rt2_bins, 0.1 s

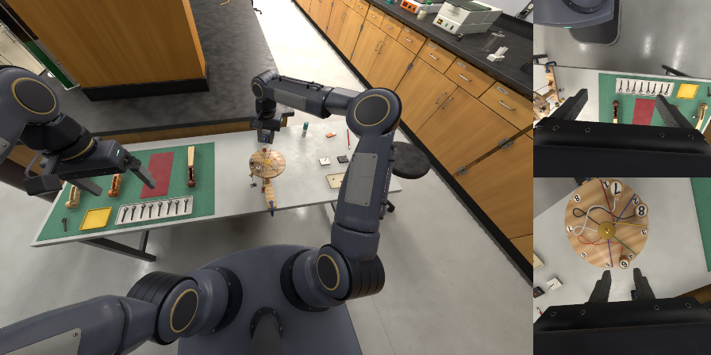R 559 -92 217, 0 0 -100, 38 93 0, 36. L 302 281 377, 0 0 -100, 0 100 0, 110. Camera 42 -11 731, 54 -9 -83, -16 -99 0

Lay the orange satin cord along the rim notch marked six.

0 127 129 122 128 128 128 172 128 128 128 128 128 128 0
